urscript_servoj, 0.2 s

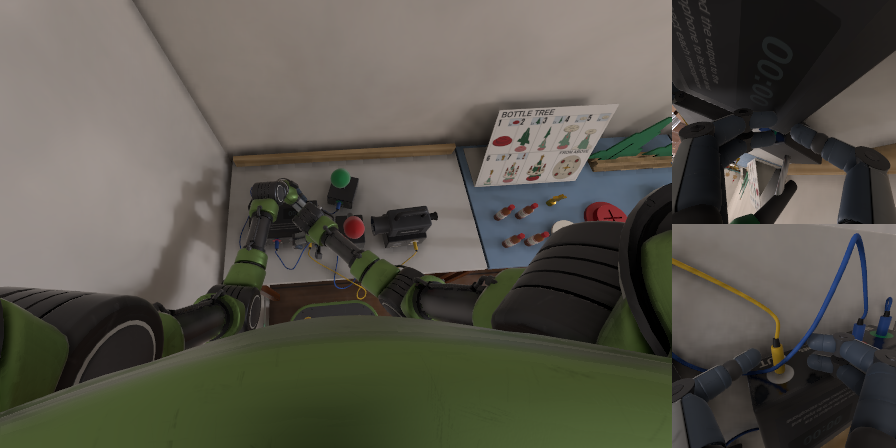R joints -40 7 71 -11 -89 -48, 386 71 38, -1 41 -91, 1 91 41, 45, tips 0 -31 129, 12 31 131, -12 30 130. L joints -9 5 75 11 -42 -145, 536 60 75, -2 -53 -85, 93 29 -21, 13, tips 0 15 129, 12 -15 130, -12 -15 131. Torso joints 784. Base. Camera 84 -4 984, 37 -3 -93, -9 -100 0
servoj([-0.7052, 0.1153, 1.2455, -0.1985, -1.5550, -0.8433]) # right
rq_move(165) # right
set_thumb([0.000, -0.031, 0.129]) # right
set_index([0.012, 0.031, 0.131]) # right
set_middle([-0.012, 0.030, 0.130]) # right
servoj([-0.1577, 0.0890, 1.3038, 0.1875, -0.7407, -2.5342]) # left
rq_move(228) # left
set_thumb([0.000, 0.015, 0.129]) # left
set_index([0.012, -0.015, 0.130]) # left
set_middle([-0.012, -0.015, 0.131]) # left
set_torso([0.784])
set_base([0.000, 0.000, 0.0000])

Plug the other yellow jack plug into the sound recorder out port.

servoj([-0.6998, 0.1204, 1.2177, -0.1994, -1.5326, -0.8437]) # right
set_index([0.012, 0.030, 0.131]) # right
set_middle([-0.012, 0.030, 0.131]) # right
servoj([-0.1595, 0.1042, 1.2553, 0.2027, -0.7275, -2.5473]) # left
rq_move(188) # left
set_thumb([0.000, 0.035, 0.138]) # left
set_torso([0.783])
